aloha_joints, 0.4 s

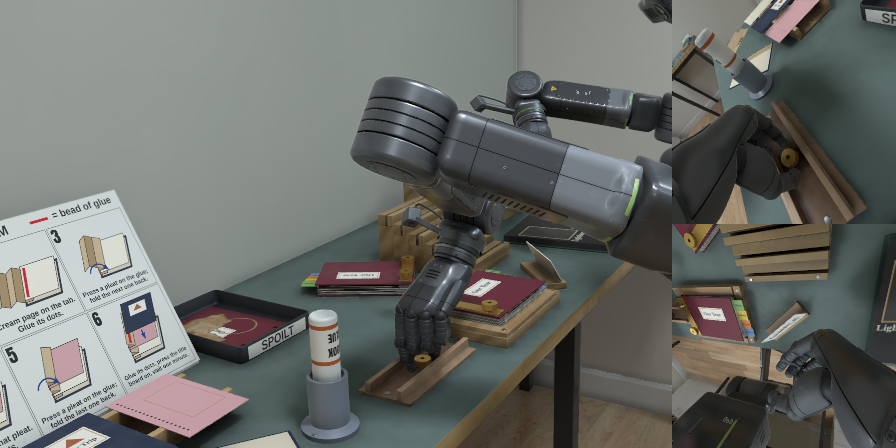R joints 101 62 -81 80 -44 111 -106, 417 -278 181, -69 71 -12, 17 0 -99, 26, tips 16 26 125, 21 67 126, 4 67 125, -12 68 121, -27 69 110. L joints 125 28 -125 122 90 -96 166, 413 201 21, 0 0 -100, -18 -98 0, 19, tips 15 -23 124, 15 -71 125, 6 -43 74, -10 -40 66, -21 -40 59. Torso joints 176. Base. Camera -93 1082 495, 57 -78 -26, -82 -57 -6
[2.190, 0.490, -2.179, 2.129, 1.562, -1.675, 2.905, 0.20, 0.015, -0.023, 0.124, 0.015, -0.071, 0.125, 0.006, -0.043, 0.074, -0.010, -0.040, 0.066, -0.021, -0.040, 0.059, 1.765, 1.075, -1.406, 1.399, -0.774, 1.945, -1.846, 0.27, 0.016, 0.026, 0.125, 0.021, 0.067, 0.126, 0.004, 0.067, 0.125, -0.012, 0.068, 0.121, -0.027, 0.069, 0.110, 0.176, 0.000, 0.000, 0.000]

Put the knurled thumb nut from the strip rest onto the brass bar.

[2.189, 0.489, -2.180, 2.127, 1.560, -1.674, 2.905, 0.11, 0.016, -0.027, 0.124, 0.016, -0.066, 0.125, 0.006, -0.043, 0.073, -0.010, -0.040, 0.065, -0.021, -0.040, 0.059, 1.765, 1.075, -1.406, 1.398, -0.774, 1.945, -1.846, 0.27, 0.016, 0.026, 0.125, 0.021, 0.067, 0.125, 0.004, 0.067, 0.125, -0.012, 0.067, 0.121, -0.027, 0.070, 0.110, 0.176, 0.000, 0.000, 0.000]
